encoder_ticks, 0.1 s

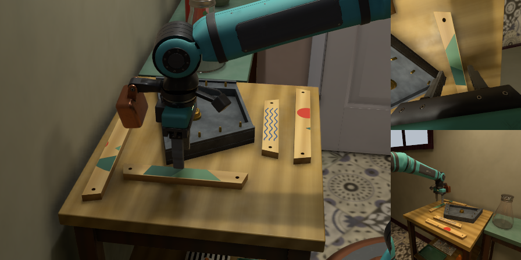R joints -30 -6 112 0 73 8, 517 264 66, 0 0 -100, -37 93 0, 55. Camera 23 991 679, 45 -71 -54, -85 -52 -2
1704,1983,3325,2045,2881,2143,55

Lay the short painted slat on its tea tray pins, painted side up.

1704,1987,3345,2048,2858,2138,55
